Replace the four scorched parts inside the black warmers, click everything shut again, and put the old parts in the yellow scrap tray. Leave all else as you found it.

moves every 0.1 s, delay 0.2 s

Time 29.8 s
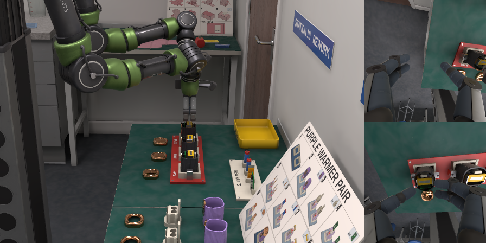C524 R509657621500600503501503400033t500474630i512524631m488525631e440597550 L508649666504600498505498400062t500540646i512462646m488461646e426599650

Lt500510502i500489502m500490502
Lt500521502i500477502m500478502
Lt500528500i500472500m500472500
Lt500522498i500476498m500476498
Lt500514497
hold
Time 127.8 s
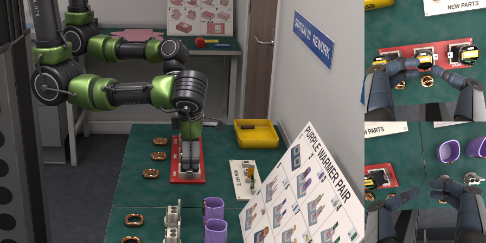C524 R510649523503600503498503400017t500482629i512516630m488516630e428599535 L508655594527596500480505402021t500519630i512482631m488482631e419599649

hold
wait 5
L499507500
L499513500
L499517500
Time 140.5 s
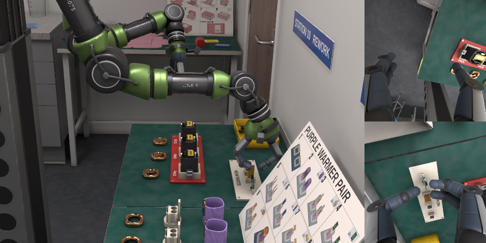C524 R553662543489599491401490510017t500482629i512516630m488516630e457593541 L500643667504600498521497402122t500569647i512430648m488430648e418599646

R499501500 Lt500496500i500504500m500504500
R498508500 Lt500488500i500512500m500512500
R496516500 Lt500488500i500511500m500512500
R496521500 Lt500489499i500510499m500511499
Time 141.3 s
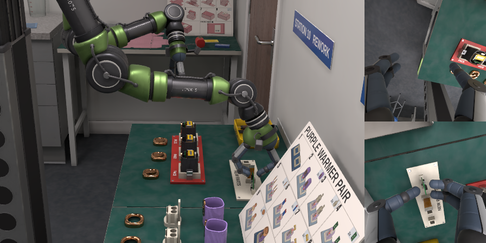C524 R552668543488599491401489510017t500482629i512516630m488516630e457592541 L500643667504600498521497402098t500558646i512442647m488443646e418599646

Lt500489500i500511500m500510500
Lt500496500i500503500m500503500
Lt500498500i500502500m500503500
Rt500504500i500496500m500496500 Lt500497500i500502500m500503500
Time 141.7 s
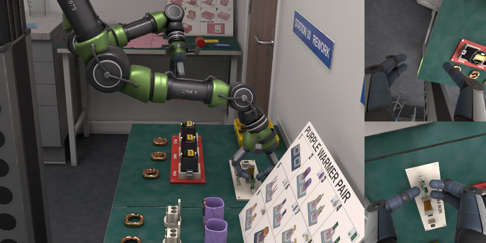C524 R552670543489599491401490510017t500482629i512516630m488516630e457592541 L500643667504600498521497402070t500544646i512456647m488458647e418599646

Ri500495500m500495500 Lt500498500i500503500m500502500
R499499500t500504500m500495500 Lt500495500i500504500m500503500
Rt500504500i500495500m500495500 Lt500499500i500502500m500501500
Rt500504500i500495500m500495500 Lt500501500
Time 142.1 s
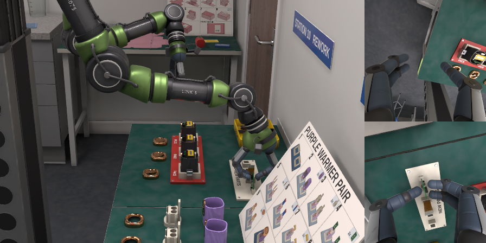C524 R552670543489599491401490510010t500486629i512512630m488513630e457592541 L500643667504600498521497402063t500540646i512460647m488461647e418599646

Rt500504500i500495500m500495500
Rt500504500i500495500m500495500 Lt500501500
Rt500500501i500499500m500499500
Rt500502498i500499499m500498498
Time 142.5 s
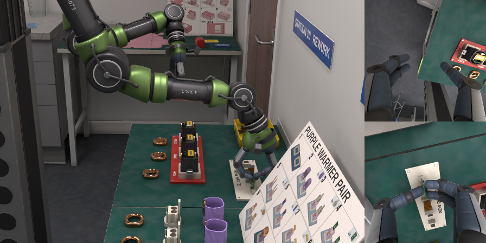C524 R552670543489599491401490510000t500490629i512507630m488507631e457592541 L500643667504600498521497402062t500540646i512461647m488462647e418599646

Rt500505496i500497498m500496497
Rt500507495i500496497m500494496
hold
Ri500496498m500494497
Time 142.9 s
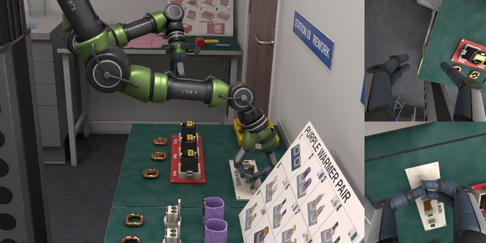C524 R552670543489599491401490510000t500491628i512505630m488507630e457592541 L500643667504600498521497402062t500540646i512461647m488462647e418599646

Rt500506497
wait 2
R499493500
R499484500
R498471501
R496460504
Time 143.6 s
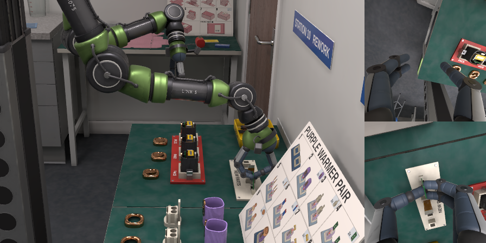C524 R552669543489599491401490510000t500492628i512505630m488506630e457592541 L500643667504600498521497402062t500540646i512461647m488462647e418599646

R486452514500499500500
R475450526
R461461540500498500500
R452474550500497500500
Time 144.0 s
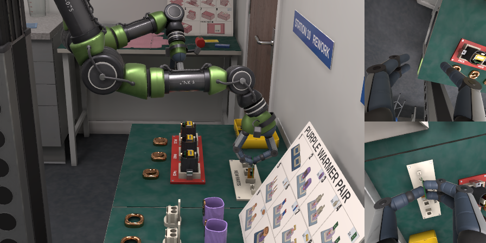C524 R551657545489599491401490510000t500492628i512505630m488506630e454593541 L500643667504600498521497402062t500540646i512461647m488462647e418599646

R446487557500496500500
R444494559500496501500
R443498559500496501500
R444499558500496501500
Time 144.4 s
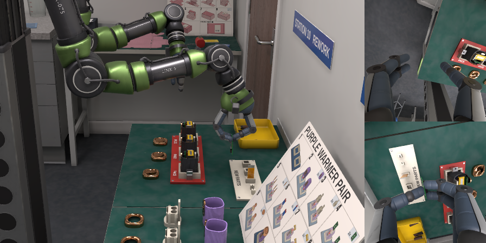C524 R536648561490599490401491507000t500492628i512505630m488506630e443597543 L500643667504600498521497402062t500540646i512461647m488462647e418599646

R447500555500496500500
R451500550
R458500543501497500500
R464500536501498501500
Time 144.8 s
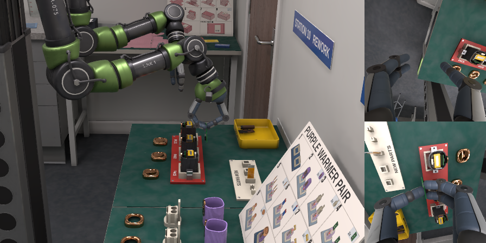C524 R517648582490599489400491502000t500492628i512505630m488506630e431599543 L500643667504600498521497402062t500540646i512461647m488462647e418599646

R473501528
R480501520
R487501512
hold
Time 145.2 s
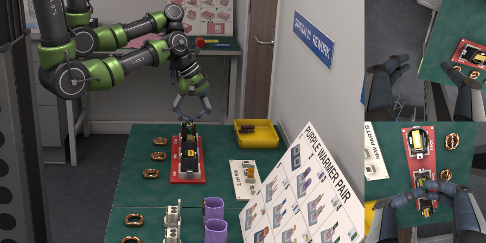C524 R508648591490599489400490500000t500492628i512505630m488506630e429599543 L500643667504600498521497402062t500540646i512461647m488462647e418599646

hold
hold
hold
hold
hold
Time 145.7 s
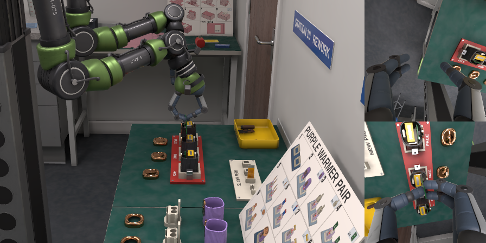C524 R506649593490599490401490500000t500492628i512505630m488506630e429599543 L500643667504600498521497402062t500540646i512461647m488462647e418599646

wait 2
R498500499506501502500
R498500498512502503500
R497501497515503504500
R497502497514503504500
R498506497510502503500
R498511498
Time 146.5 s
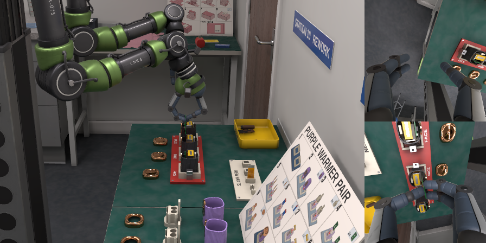C524 R506649593487599499401487501000t500492628i512505630m488506630e427599541 L500643667504600498521497402062t500540646i512461647m488462647e418599646

R499515499
R499516500
R499516500
R499515500
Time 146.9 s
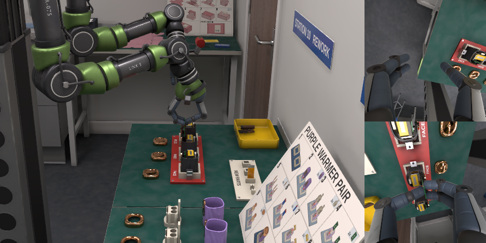C524 R505652593484598507401484501000t500492628i512505630m488506630e426599540 L500643667504600498521497402062t500540646i512461647m488462647e418599646

R499512500
R499509500
R499507500
R500505500
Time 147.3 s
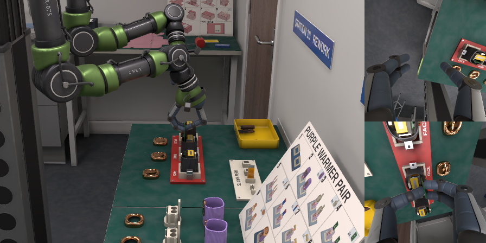C524 R505657593484598508401484501000t500492628i512505630m488506630e426599540 L500643667504600498521497402062t500540646i512461647m488462647e418599646

hold
R501502500
hold
R500500498
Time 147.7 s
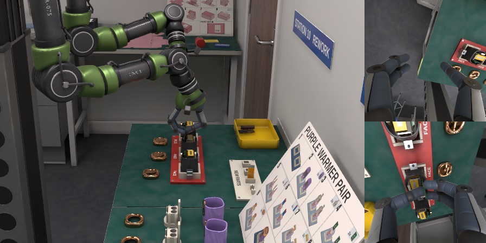C524 R505659593484598508401484501000t500492628i512505630m488506630e426599540 L500643667504600498521497402062t500540646i512461647m488462647e418599646

R500499496
R500500494
R499501495
hold
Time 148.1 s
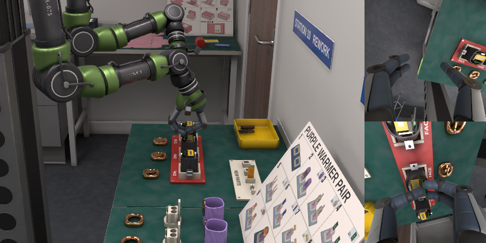C524 R506659593484598508401484501000t500492628i512505630m488506630e426599540 L500643667504600498521497402062t500540646i512461647m488462647e418599646

R499502499497500500500
R499503502493500499500
R499504505489500499500
R499504506486500499500
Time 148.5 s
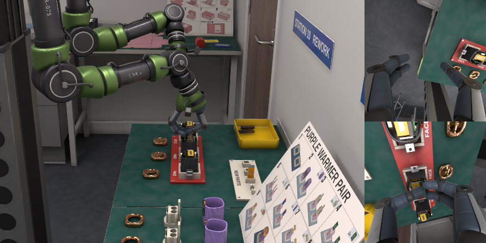C524 R506660592484599507401484501000t500492628i512505630m488506630e426599540 L500643667504600498521497402062t500540646i512461647m488462647e418599646

R498503505
R499501503493500500500
hold
hold
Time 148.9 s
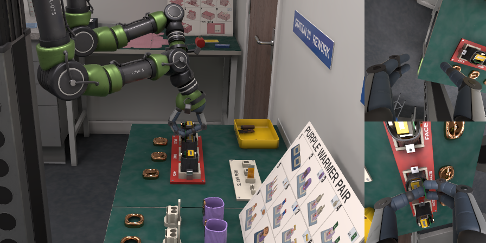C524 R506661593485599494401485503000t500492628i512505630m488506630e429599543 L500643667504600498521497402062t500540646i512461647m488462647e418599646

hold
hold
Rt500503499i500497499m500497499
Rt500500501i500499500m500499500
Rt500499500i500501500m500501500
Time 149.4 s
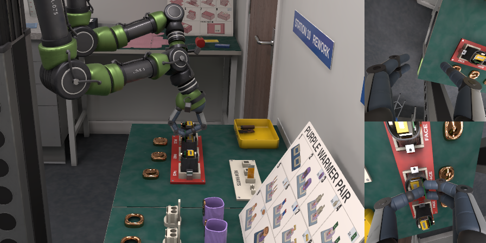C524 R506661594485599492401485504000t500492628i512505630m488506630e430599544 L500643667504600498521497402062t500540646i512461647m488462647e418599646

Rt500497499i500503499m500503499
Rt500496499i500504499m500504499
Rt500494500i500508500m500507500
R499500499t500496501
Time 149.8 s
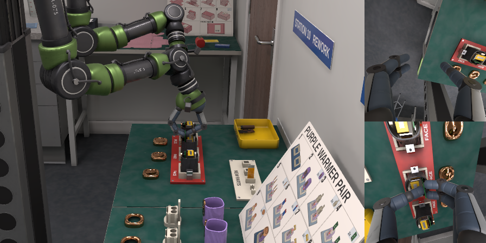C524 R506661594485599492401485504000t500490629i512507630m488508630e430599544 L500643667504600498521497402062t500540646i512461647m488462647e418599646

hold
hold
hold
hold
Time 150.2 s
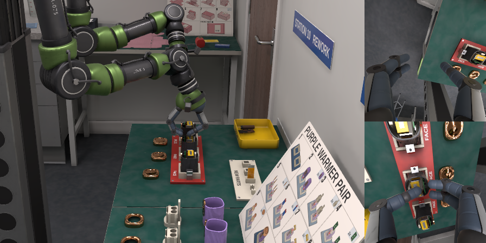C524 R506661594485599492401485504012t500484629i512514630m488514630e430599544 L500643667504600498521497402062t500540646i512461647m488462647e418599646

hold
R499494499
R499484499
R500478488503502498500
R503479469507506497500
R505485450511509494500
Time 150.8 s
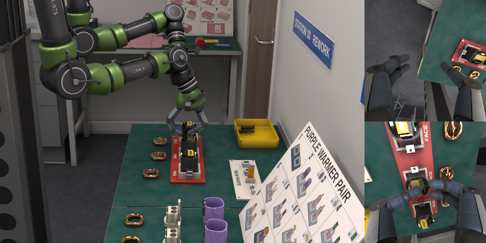C524 R506660593485599492401485504013t500484629i512514630m488514630e430599544 L500643667504600498521497402062t500540646i512461647m488462647e418599646

R507491438515512492500
R506496437515513491500
R505498442513512491500
R504502454510509493500
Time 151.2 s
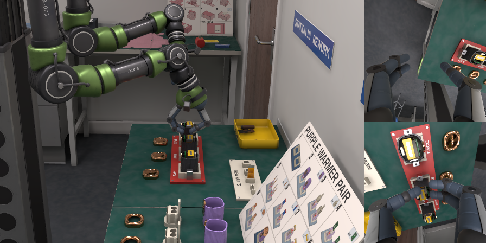C524 R507654582490599503401489510013t500484629i512514630m488514630e422599537 L500643667504600498521497402062t500540646i512461647m488462647e418599646

R503506468506506495500
R502508481
hold
hold
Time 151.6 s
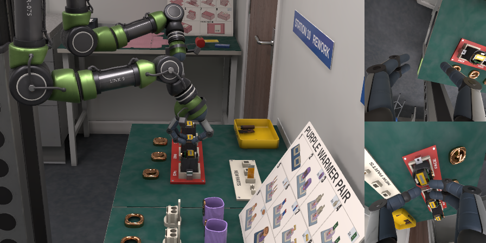C524 R509655566499599517402495520013t500484629i512514630m488514630e411599534 L500643667504600498521497402062t500540646i512461647m488462647e418599646

hold
hold
hold
hold
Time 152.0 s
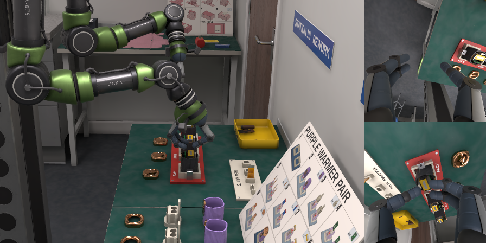C524 R510656564500598517402496521013t500484629i512514630m488514630e410599534 L500643667504600498521497402062t500540646i512461647m488462647e418599646

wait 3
R499507500
R499513500
R499518500
R499517500
R499512500
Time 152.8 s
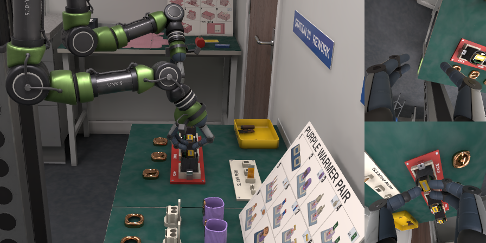C524 R510658564500598517402496521013t500484629i512514630m488514630e410599534 L500643667504600498521497402062t500540646i512461647m488462647e418599646

hold
hold
hold
hold
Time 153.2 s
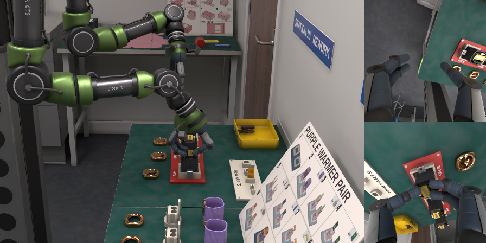C524 R510662564500598517402496521013t500484629i512514630m488514630e410599534 L500643667504600498521497402062t500540646i512461647m488462647e418599646

hold
Rt500504500i500495500m500495500
hold
Rt500505500i500495500m500495500
Rt500505500i500498500m500495500
Rt500500499i500500499m500495500
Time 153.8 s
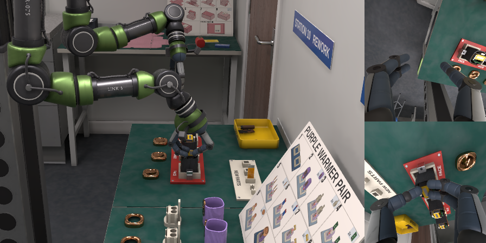C524 R510662564500598517402496521008t500486630i512511631m488511631e410599534 L500643667504600498521497402062t500540646i512461647m488462647e418599646

Rt500501499i500499499m500498500
Rt500504498i500496498m500499499
Rt500508496i500494497m500498497
Rt500510495i500493497m500496497
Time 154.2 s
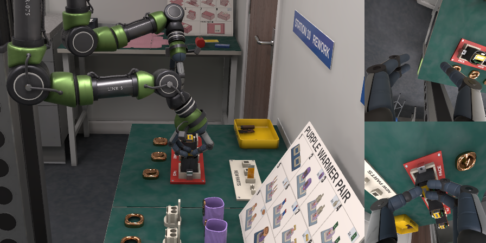C524 R510662564500598517402496521006t500486629i512512631m488506631e410599534 L500643667504600498521497402062t500540646i512461647m488462647e418599646

Ri500492496m500497498
hold
Rt500509495
hold
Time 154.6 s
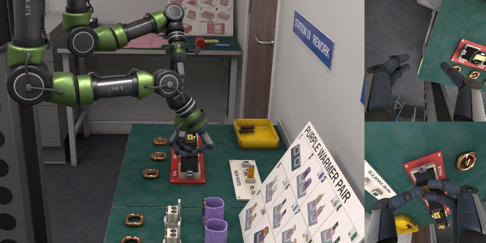C524 R510662564500598517402496521004t500487629i512512631m488503628e410599534 L500643667504600498521497402062t500540646i512461647m488462647e418599646

hold
R497495500
R497487500
R498476500
R498466500
R499464500
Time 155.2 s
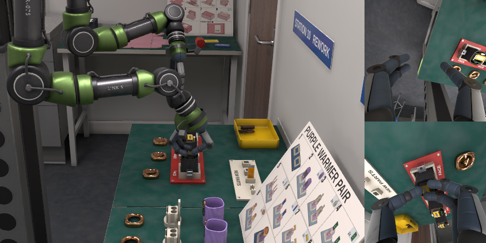C524 R510661564500598517402496521003t500487629i512513632m488503628e410599534 L500643667504600498521497402062t500540646i512461647m488462647e418599646

R501465501
R507469507t500507496i500489494
R515472515501499499500
R528479529502499497500
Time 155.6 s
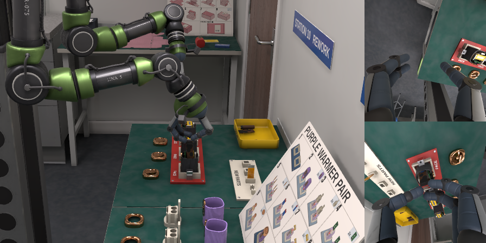C524 R510650564500598517402496521003t500489629i512514632m488503628e410598534 L500643667504600498521497402062t500540646i512461647m488462647e418599646

R540485541503499495500
R549493551504500493500
R554499556505500491500
R555504558505500490500
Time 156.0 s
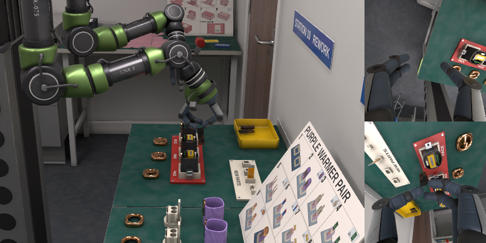C524 R519644573503598519402499520003t500488629i512514632m488503628e418599536 L500643667504600498521497402062t500540646i512461647m488462647e418599646

R555507558506499489500
R555511558506499489500
R555514558507499489500
R555517557506500490500t500506497i500488493
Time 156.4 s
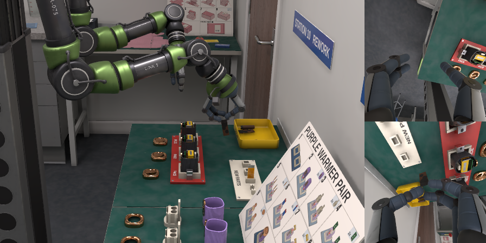C524 R537645591513596524402508520003t500488629i512514632m488503628e433598543 L500643667504600498521497402062t500540646i512461647m488462647e418599646

R554519556506500490500
R550519552505500491500
R544518547505499493500
R536515538503499495500
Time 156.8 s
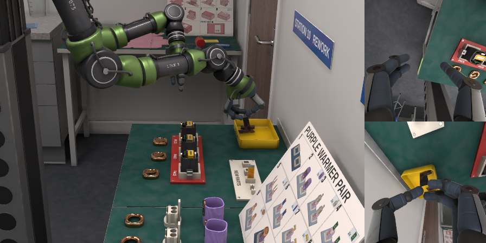C524 R556651610523593530404517521003t500488629i512513632m488503628e449594552 L500643667504600498521497402062t500540646i512461647m488462647e418599646

R527512529502499496500
R517507517
R508503508
hold
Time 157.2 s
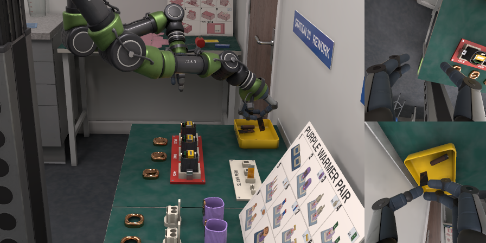C524 R568656622527590533405521521003t500488630i512513632m488503628e463586563 L500643667504600498521497402062t500540646i512461647m488462647e418599646

hold
hold
hold
R500506499
R500514498
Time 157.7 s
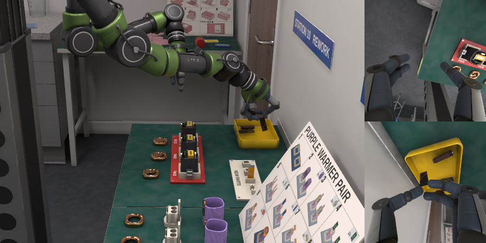C524 R569656623528590533405522521003t500488630i512513632m488503628e466583565 L500643667504600498521497402062t500540646i512461647m488462647e418599646

R500521498
R500524498
R500522499
R499517499
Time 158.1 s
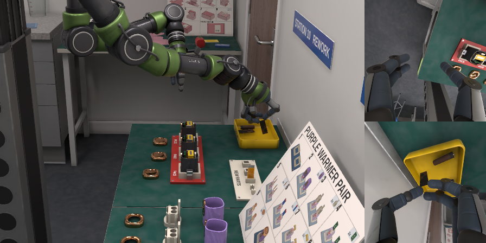C524 R569660623528590533405522521003t500488630i512513632m488503628e468582566 L500643667504600498521497402062t500540646i512461647m488462647e418599646

R498511499
hold
hold
hold
